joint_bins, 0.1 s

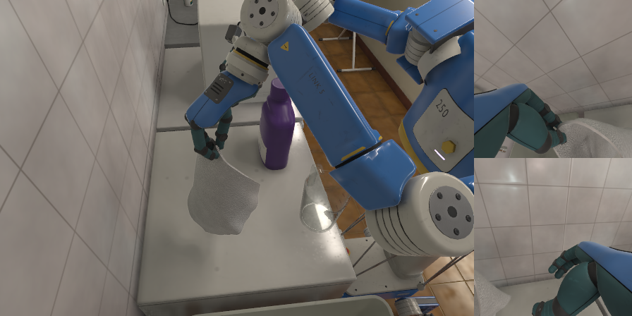R joints 69 67 -42 123 57 -82 112, 589 -121 360, 32 53 -78, 86 -51 0, 54, tips 15 13 125, 21 81 126, 4 82 125. L joints 89 34 -46 79 46 -116 78, 661 90 390, 2 1 -100, -82 -56 -2, 1, tips 14 -32 125, 21 -48 125, 2 -49 125. Torso joints 650. Base. Camera 653 447 763, -7 -66 -75, -99 10 0

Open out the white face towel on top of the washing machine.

132 122 125 128 123 122 135 144 128 128 128 128 128 128 128 128 128 141 135 117 119 141 128 130 0 128 128 128 128 129 127 128 128 128 127 128 128 128
